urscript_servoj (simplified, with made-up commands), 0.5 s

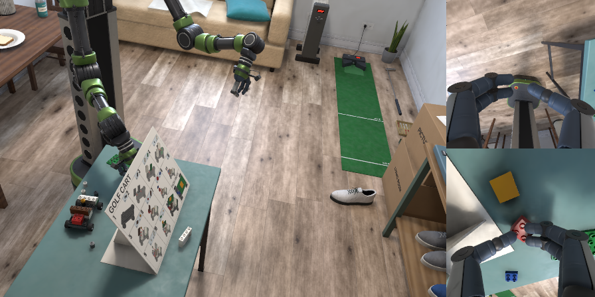R joints 26 5 87 22 -58 145, 524 -400 21, 0 1 -100, -100 -5 0, 11, tips 0 -14 129, 12 14 131, -12 14 131. L joints 0 33 78 41 -104 106, 655 151 207, 0 0 -100, 5 -100 0, 20, tips 0 19 129, 12 -18 131, -12 -18 131. Torso joints 659. Base. Camera 1359 -1169 1142, -38 67 -64, 82 56 10
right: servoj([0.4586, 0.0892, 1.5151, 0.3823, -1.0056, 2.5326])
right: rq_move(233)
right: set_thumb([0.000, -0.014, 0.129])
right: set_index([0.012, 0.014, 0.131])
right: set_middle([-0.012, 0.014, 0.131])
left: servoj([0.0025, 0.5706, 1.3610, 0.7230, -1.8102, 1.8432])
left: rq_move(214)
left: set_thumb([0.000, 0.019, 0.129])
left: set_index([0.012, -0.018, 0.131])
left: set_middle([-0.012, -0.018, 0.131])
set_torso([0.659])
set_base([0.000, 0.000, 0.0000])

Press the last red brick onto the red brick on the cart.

right: servoj([0.4977, 0.1269, 1.6950, 0.3315, -1.2030, 2.6381])
right: rq_move(255)
right: set_thumb([0.000, -0.009, 0.126])
right: set_index([0.012, 0.009, 0.129])
right: set_middle([-0.012, 0.009, 0.129])
left: rq_move(213)
set_base([0.000, 0.000, -0.0002])
